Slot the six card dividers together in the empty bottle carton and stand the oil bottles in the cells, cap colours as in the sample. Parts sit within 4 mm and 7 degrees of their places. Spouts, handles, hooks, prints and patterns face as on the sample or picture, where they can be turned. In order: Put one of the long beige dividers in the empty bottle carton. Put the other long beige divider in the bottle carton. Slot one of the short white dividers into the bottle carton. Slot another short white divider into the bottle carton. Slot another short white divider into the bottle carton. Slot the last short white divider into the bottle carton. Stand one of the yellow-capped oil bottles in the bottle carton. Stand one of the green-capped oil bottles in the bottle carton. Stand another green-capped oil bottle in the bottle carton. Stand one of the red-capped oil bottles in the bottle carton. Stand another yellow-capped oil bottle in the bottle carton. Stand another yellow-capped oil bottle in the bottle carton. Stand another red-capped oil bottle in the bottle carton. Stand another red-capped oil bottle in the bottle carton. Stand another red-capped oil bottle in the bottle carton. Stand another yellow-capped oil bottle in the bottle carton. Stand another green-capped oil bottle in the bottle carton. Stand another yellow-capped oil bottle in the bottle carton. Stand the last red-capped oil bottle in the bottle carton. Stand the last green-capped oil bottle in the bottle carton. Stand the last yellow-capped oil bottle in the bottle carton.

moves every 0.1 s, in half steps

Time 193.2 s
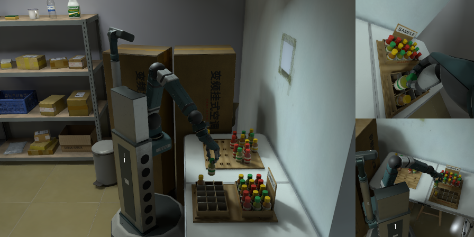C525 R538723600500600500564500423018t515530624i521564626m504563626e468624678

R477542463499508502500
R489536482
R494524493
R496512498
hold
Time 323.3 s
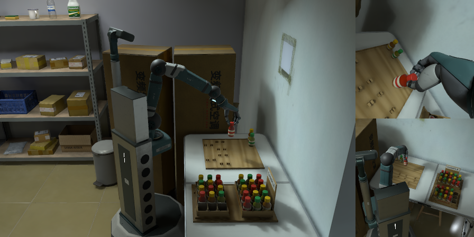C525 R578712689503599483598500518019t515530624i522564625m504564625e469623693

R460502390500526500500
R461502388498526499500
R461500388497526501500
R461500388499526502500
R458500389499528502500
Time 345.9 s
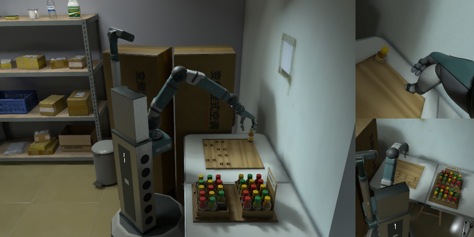C525 R607727703500600498600500507037t515520624i521573626m504573625e499634694

R546504602503486499500
R546508602502486501500
R544514597502488501500
R540524586503488499500
R530532569501492498500
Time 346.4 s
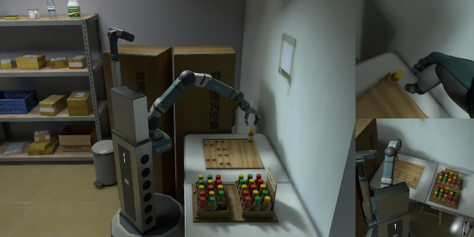C525 R619731728500600499598501520037t515520624i521573626m504573625e511643703

R520538547501494498500
R512538527
R503528512
R498518504
hold
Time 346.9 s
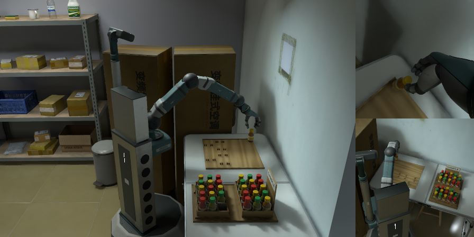C525 R621739733500600500598500522037t515520624i521573626m504573625e516648706

R500502500500500500500
hold
hold
R503506499
R504514500
R503522499
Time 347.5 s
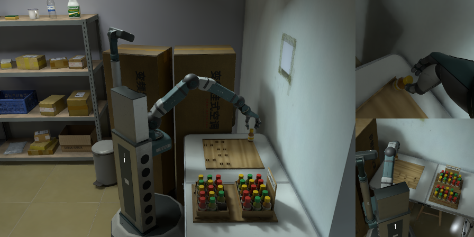C525 R621741733500600500598500522037t515520624i521573626m504573625e517649706

R500524500
R500520500
R500514500
hold
R500502500
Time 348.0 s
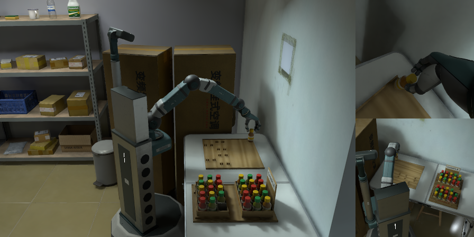C525 R621745733500600500598500522037t515520624i521573626m504573625e518651707

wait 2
Rt500505500i500494500m500495500
hold
Rt500505500i500493500
Rt500504500i500493500m500495500
Rt500504500i500493500m500495500
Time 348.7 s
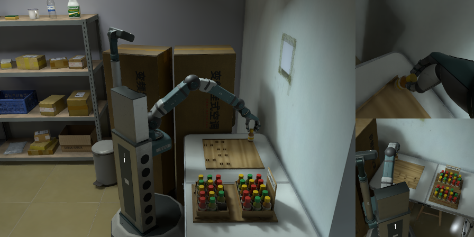C525 R621745733500600500598500522026t516526624i521566626m504568625e518651707

Rt499504500i500493499
Rt499500500i500498499m500495500
Rm500495500
Rm500495500
Rt501503500i499498500m500501500
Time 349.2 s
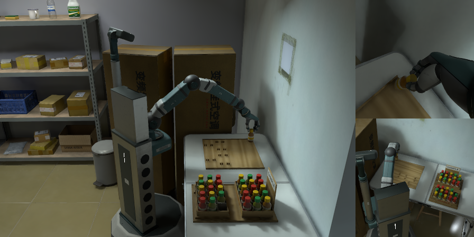C525 R621745733500600500598500522021t515525625i522563625m504561625e518651707

Rt501508498i499496499m500500499
Rt501512497i499494498m500499498
R500498500m500497499
R500486500t500508498
R501470498
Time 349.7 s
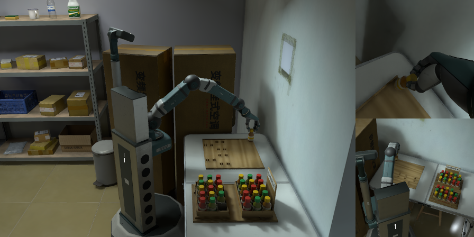C525 R621744733500600500598500522019t515528624i521562625m504562625e518650706

R498442495
R494420489500502500500
R487408474500504500500t500509498i500493498
R482408457500508500500t500510498
R474420437500510500500t501511498i500492498m500496499
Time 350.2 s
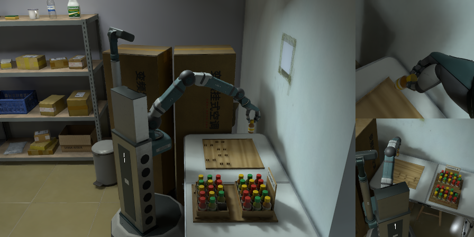C525 R619724727501600500598499518019t514528624i521562625m504562625e509642703

R468436422499512502500m500496498
R462456410499514502500
R459472402500516500500
R459486398500518500500
R460494396499520502500
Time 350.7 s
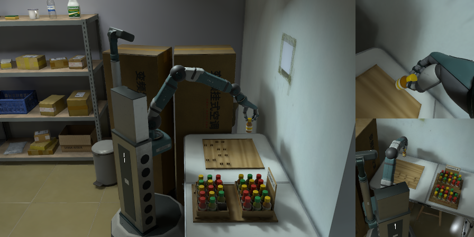C525 R609713703501600500600499504019t515528625i522562625m504561625e496632695

R460498394499520502500
R458498395499520502500
R456500394500520500500
R459500393500520500500
R459500393499520502500
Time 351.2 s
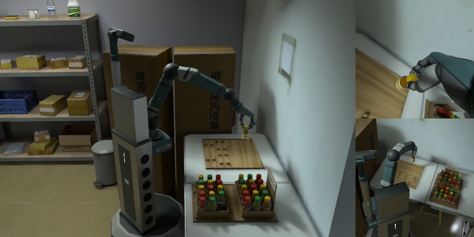C525 R598712675501600500599499484019t515528625i522562625m504561625e487628688

R457500392499522502500
R456500394500522500500
R457498392498522499500
R457498392499522502500
R457500392499522502500
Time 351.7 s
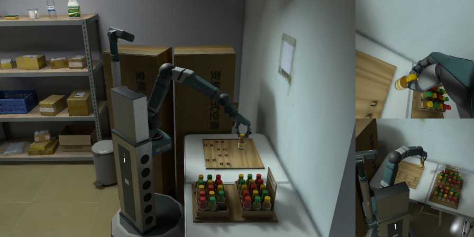C525 R586712647500600500593500464019t515528625i522562625m504561625e482626683

R457500392498522499500
R456498394498522499500
R454498393500522500500
R454500393500522500500
R454500393500522500500
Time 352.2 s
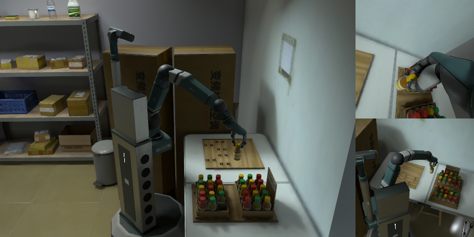C525 R575712619500600500583500445019t515528625i522562625m504561625e480627677

R454500393500522500500
R454500393499520502500
R456500394499520502500
R454498393498520499500
R453498395498520499500
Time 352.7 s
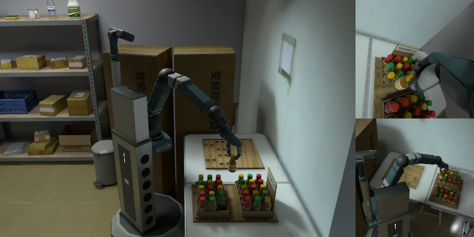C525 R564712591500600500571500429019t515528625i522562625m504561625e482630667

R453500395498518499500
R455500396500518500500
R455500396500518500500t500511497m501498499
R456500399498516499500
R458508408498514499500
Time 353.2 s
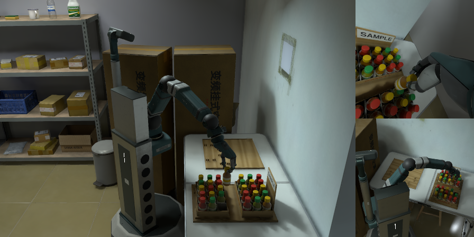C525 R553713563500600501558500418019t514528624i522562625m504562625e483637653

R465518423498512499500
R475534445500508500500
R483548466499504502500
R490558484
R495558496
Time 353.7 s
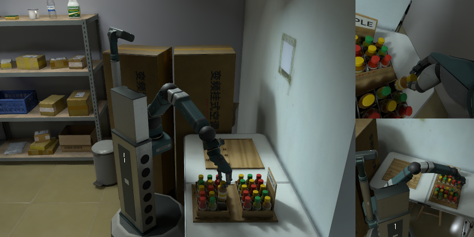C525 R547723549500600500552501415019t514528624i522562625m504562625e485644644

R500542500
R500524500
R499512502t502510498m500496499
hold
hold
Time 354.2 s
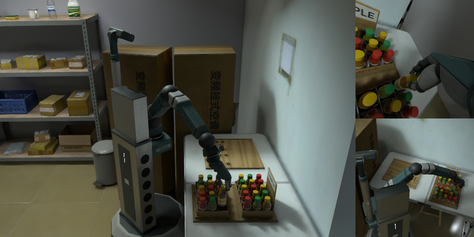C525 R547730549500600500552500415019t514528625i522562625m504562625e486645642

R500498500
R500500500
R501508498
R503518499
R503530499
